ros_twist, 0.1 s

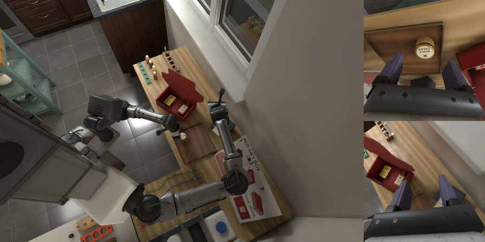R 682 -172 307, 64 42 -64, 54 -84 0, 54. L 467 -52 119, 11 -13 -99, 76 65 0, 80. Base. Camera 114 -374 1333, 33 26 -91, 57 -82 -3

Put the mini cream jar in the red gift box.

right_twist: {linear: {x: 0.000, y: 0.000, z: 0.000}, angular: {x: 0.00, y: 0.00, z: 0.00}}
right_gripper: {position: 0.054}
left_twist: {linear: {x: 0.063, y: -0.050, z: -0.170}, angular: {x: 0.00, y: 0.00, z: 0.00}}
left_gripper: {position: 0.080}
cmd_vel: {linear: {x: 0.000, y: 0.000}, angular: {z: 0.00}}
